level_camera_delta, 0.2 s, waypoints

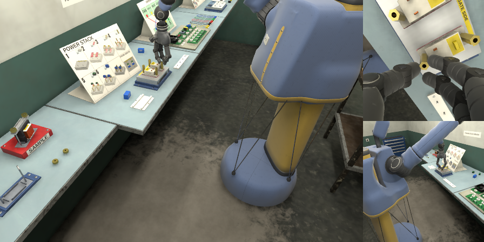R -90 653 1355, 1 100 0, -62 0 79, 5, tips 0 -16 177, 15 15 177, -15 9 178. Base. Camera 1579, 2 63 77, 100 -3 0

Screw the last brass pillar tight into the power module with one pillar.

R500500498500522500495t500514495i500492497m500493496 B500500500
